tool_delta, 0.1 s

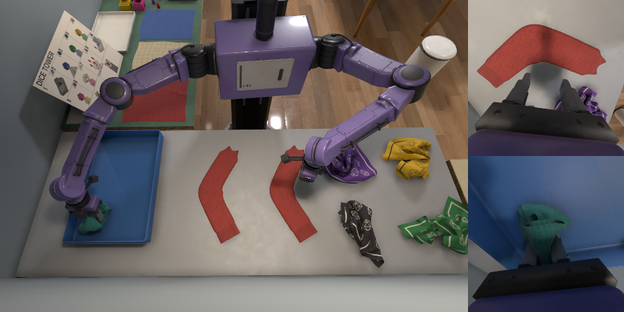R -534 941 181, -1 97 -26, 100 1 0, 22. L 244 860 315, 0 100 0, 30 0 95, 60. Base. Camera 1757, -1 91 42, 100 1 0

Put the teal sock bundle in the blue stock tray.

R498497505500500500498 L500500500
